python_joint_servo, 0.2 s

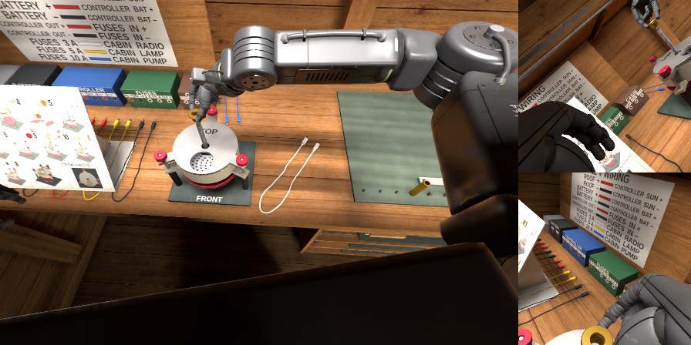R joints 89 29 -92 109 62 -49 81, 492 74 1088, -16 46 -87, 94 33 0, 14, tips 13 21 105, 13 58 105, 5 37 56, -8 35 50, -18 34 45. L joints 90 122 -109 117 146 -33 -79, 341 441 1032, 37 -21 -91, -78 45 -42, 32, tips 13 -17 105, 20 -62 105, 5 -61 105, -8 -34 56, -18 -33 50. Torso joints 792. Base. Camera 118 -8 1445, 49 -8 -87, -15 -99 0
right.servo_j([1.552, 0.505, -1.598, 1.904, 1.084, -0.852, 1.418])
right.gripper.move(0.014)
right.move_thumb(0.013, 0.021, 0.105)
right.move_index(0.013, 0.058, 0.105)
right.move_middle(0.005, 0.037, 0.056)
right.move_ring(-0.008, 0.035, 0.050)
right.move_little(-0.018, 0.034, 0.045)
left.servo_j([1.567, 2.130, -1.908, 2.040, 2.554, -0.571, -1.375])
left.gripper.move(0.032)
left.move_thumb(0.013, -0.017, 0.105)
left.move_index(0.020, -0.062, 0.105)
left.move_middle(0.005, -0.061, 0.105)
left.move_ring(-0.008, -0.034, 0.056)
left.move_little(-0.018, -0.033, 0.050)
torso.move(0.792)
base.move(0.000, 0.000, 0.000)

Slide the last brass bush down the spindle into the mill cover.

right.servo_j([1.521, 0.502, -1.610, 1.903, 1.027, -0.844, 1.442])
right.gripper.move(0.000)
right.move_thumb(0.013, 0.028, 0.104)
right.move_index(0.014, 0.052, 0.104)
right.move_ring(-0.008, 0.034, 0.050)
left.move_thumb(0.013, -0.017, 0.104)
